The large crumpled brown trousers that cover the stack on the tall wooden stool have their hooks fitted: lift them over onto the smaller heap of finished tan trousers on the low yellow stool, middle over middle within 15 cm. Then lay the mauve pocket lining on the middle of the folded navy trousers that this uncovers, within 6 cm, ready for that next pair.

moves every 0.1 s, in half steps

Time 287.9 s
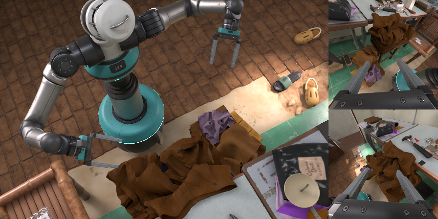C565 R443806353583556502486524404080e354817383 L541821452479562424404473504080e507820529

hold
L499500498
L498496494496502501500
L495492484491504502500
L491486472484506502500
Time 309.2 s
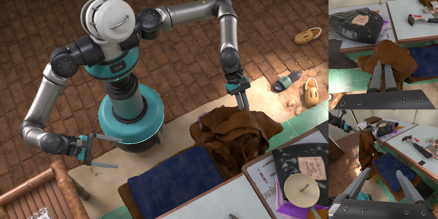C565 R443806353583556501486524404080e354817383 L562818391531570436410500457007e540785498

L496528431500494500500e516512431
L495540434e511510434
L496546441499496498500
L495560454
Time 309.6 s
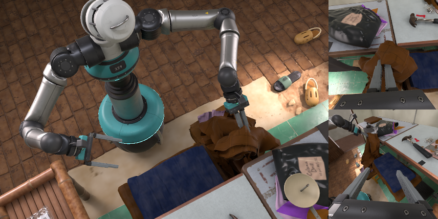C565 R443806353583556501486524404080e354817383 L561828377533570437411500454007e542788484

L495568466498498501500
L495576484498498501500
L495578494
L496580498
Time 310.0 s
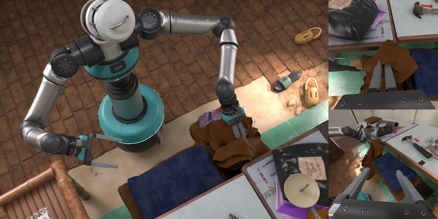C565 R443806353583556501486524404080e354817383 L560845373533570437412500453007e542793479

L496578501
L497576502
L495576504
L495574504
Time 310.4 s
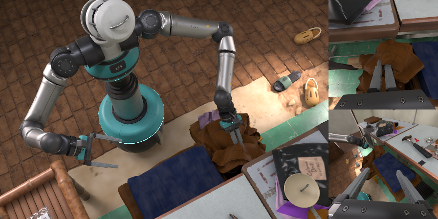C565 R443806353583556501486524404080e354817383 L560862374533570437412500453007e541800477

L495570504
L496564505
L498562507
L496560505
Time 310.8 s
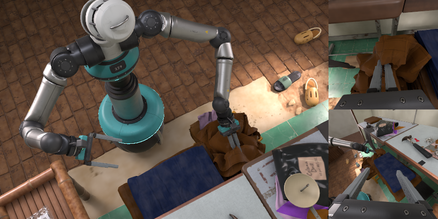C565 R443806353583556501486524404080e354817383 L559876375533570437412500453007e539806475

L495558506
L495554506
L498552507
L498552507
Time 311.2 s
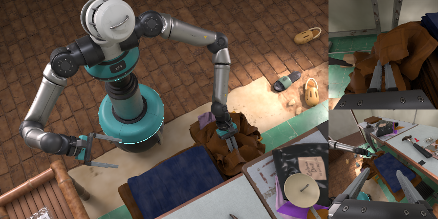C565 R443806353583556501486524404080e354817383 L558887376533570437412500453007e537812473

L496552505
L496548505
L498540504
L498524504
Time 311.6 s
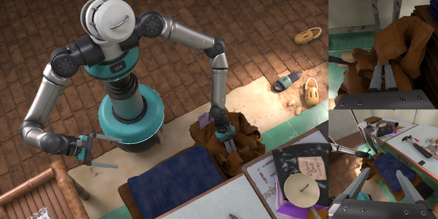C565 R443806353583556501486524404080e354817383 L558897377533570437412500453007e534818471

hold
hold
hold
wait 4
L500500500500500500540
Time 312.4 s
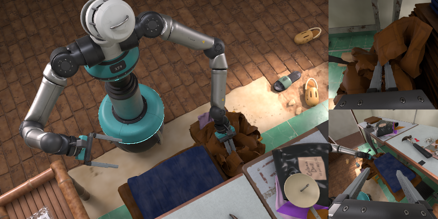C565 R443806353583556501486524404080e354817383 L557897377533570437412500453008e534818471

L500500500500500500540
L500500500500500500540
hold
hold
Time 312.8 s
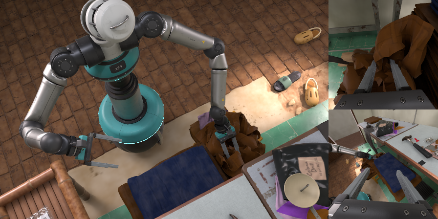C565 R443806353583556501486524404080e354817383 L558897377533570437412500453043e534818471

hold
hold
hold
L498494504500500500504
L492476513
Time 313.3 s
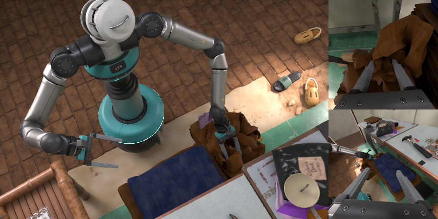C565 R443806353583556501486524404080e354817383 L557897377533570437412500453055e534818472

L488452527
L480428537
L474418552501498502500
L467426567501496502500
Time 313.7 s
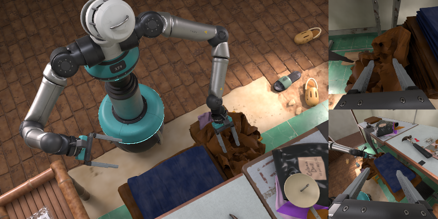C565 R443806353583556502486524404080e354817383 L553883385534570437412500453056e538809482

L463442577504492502500
L459466588505490504500
L455486596506486505500
L452498600506484505500
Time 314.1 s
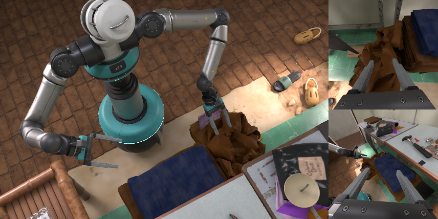C565 R443806353583556502486524404080e354817383 L544875404536573442416499446056e539800496

L452508600506484505500
L454516602506486505500
L454526599508486504500
L457540592507486502500
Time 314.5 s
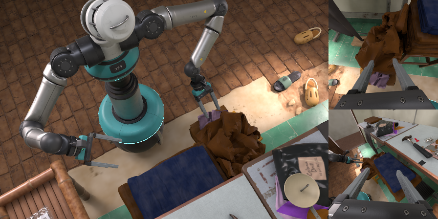C565 R443806353583556502486524404080e354817383 L534878425540577450422499437056e537794505

L461556584505488504500
L465572573502492503500
L469584563503496500500
L473590550503498500500
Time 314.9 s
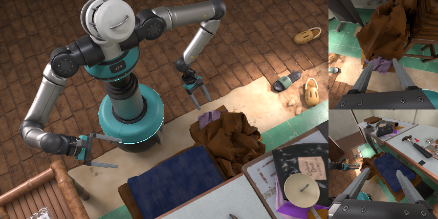C565 R443806353583556502486524404080e354817383 L526893442542578454426500433056e535801505

L480588540501498502500
L486574531e488548484
L490552520
L495524506
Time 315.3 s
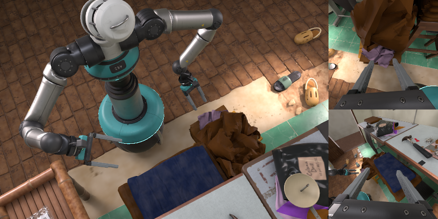C565 R443806353583556502486524404080e354817383 L522909448542579455427500432056e533811503

hold
hold
hold
L514520492
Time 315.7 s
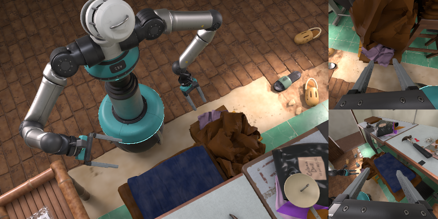C565 R443806353583556501486524404080e353817383 L522910448541579455427500432056e533811502

L525542484500498500500
L532560473499498498500
L537568470499498498500
L537568473
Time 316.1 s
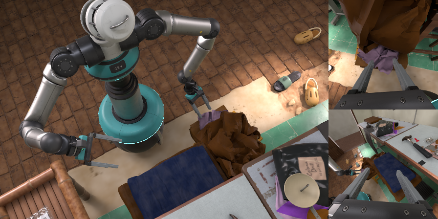C565 R443806353583556501486524404080e354817383 L530923443543578455428500431056e531819498

L532562476500498500500
L524554479
L517546482
L512538486
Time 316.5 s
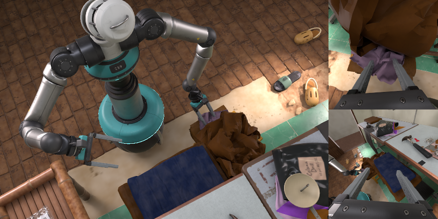C565 R443806353583556501486524404080e354817383 L535934438543578455428500431056e527827492

L510530490
L506516495
L500506500
L500506500500500500490
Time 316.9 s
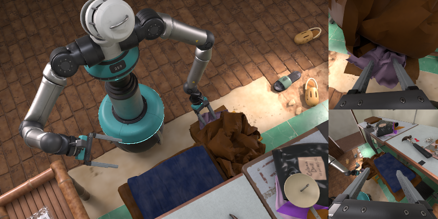C565 R443806353583556501486524404080e353817383 L536937437544578455428501430055e525830491

L500506500500500503490
L497506500500500503490
L495504496500500503490
L492504496500502503490
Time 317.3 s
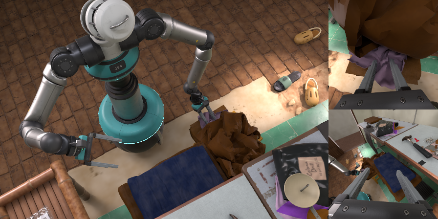C565 R443806353583556501486524404080e353817383 L537937438545578456429501430034e525830491

L492504496498502504490
L493504498498502504490
L494506499500500503490
L493506498500500503490
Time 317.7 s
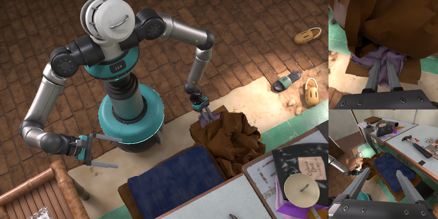C565 R443806353583556501486524404080e353817383 L537937438545578456429501430016e525830491

L492504496500502503491
L490506497500502503492
L493506498500500503495
hold
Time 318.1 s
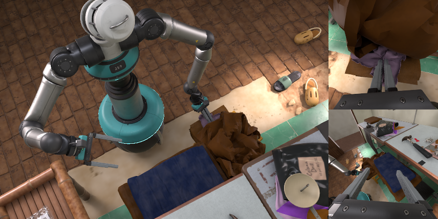C565 R443806353583556501486524404080e353817383 L537937438545578456429501430005e525830491

hold
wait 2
L494506499500502503490
hold
hold
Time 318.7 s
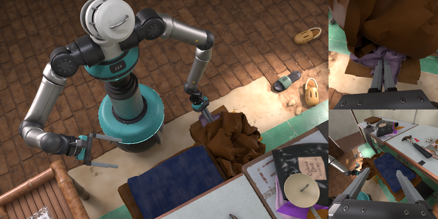C565 R443806353583556501486524404080e353817383 L537937438544578455428501430004e525830491

L494506499
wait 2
L486490515
L478476531
L480460540
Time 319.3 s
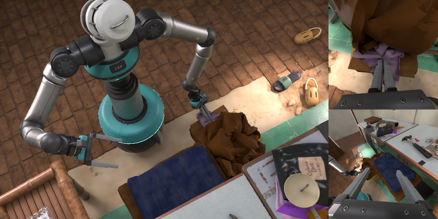C565 R443806353583556501486524404080e354817383 L534934442543578455428500431004e526828493

L477452540
L478440531
L480428520
L484418502
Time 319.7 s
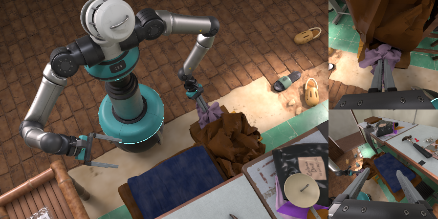C565 R443806353583556501486524404080e354817383 L529920448543578455428500431004e530818500

L488410484500500500500
L491406472
L493406468
L494406465
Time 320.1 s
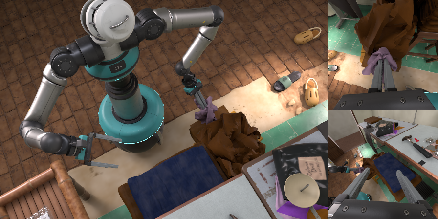C565 R443806353583556501486524404080e354817383 L527899442543578455428500430004e534807503

L495406464
L502410459
L510412453500502500500
L518418444500504500500
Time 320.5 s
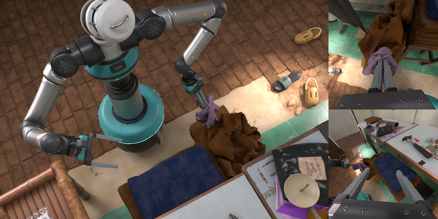C565 R443806353583556501486524404080e354817383 L528880433543578455428500431004e536797505

L523424438500506500500
L522428429497508500500
L515428426497508500500
L503426423497512500500
